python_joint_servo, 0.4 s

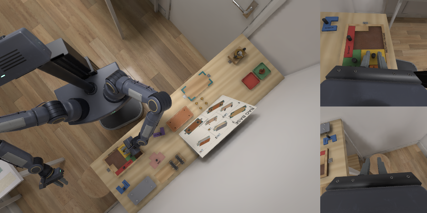R joints 86 23 60 126 28 -8 103, 458 -382 113, 74 2 -67, 3 -100 0, 21. L joints 19 48 23 112 35 21 61, 448 18 39, 11 -75 -65, -99 -14 0, 21. Torso joints 532. Base. Camera 391 305 1256, -9 5 -100, 45 90 1
right.servo_j([1.502, 0.408, 1.046, 2.193, 0.483, -0.132, 1.796])
right.gripper.move(0.021)
left.servo_j([0.324, 0.840, 0.404, 1.949, 0.614, 0.367, 1.059])
left.gripper.move(0.021)
torso.move(0.532)
base.move(0.000, 0.000, 0.000)

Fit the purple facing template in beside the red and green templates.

left.servo_j([0.559, 0.615, 0.496, 2.122, 0.755, 0.301, 1.031])
left.gripper.move(0.032)
